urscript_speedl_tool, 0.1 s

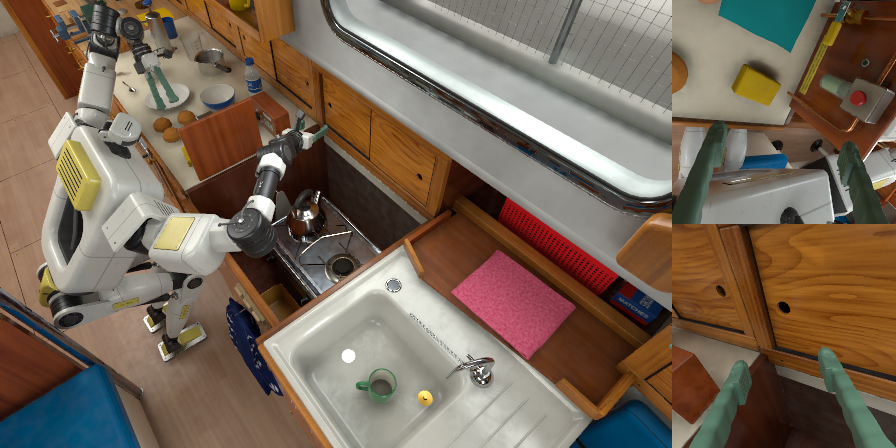R -122 954 1206, 33 36 87, 93 0 -36, 77. L -642 855 1247, 30 82 -49, 67 -55 -50, 124. Camera 1337, -3 79 62, 100 4 0

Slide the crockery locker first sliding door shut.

speedl(in_tool([-0.060, 0.043, -0.181, -0.22, -0.07, 0.07]), a=5) # right
rq_move(14) # right
speedl(in_tool([0.000, -0.001, -0.001, 0.00, 0.00, 0.00]), a=5) # left
rq_move(0) # left
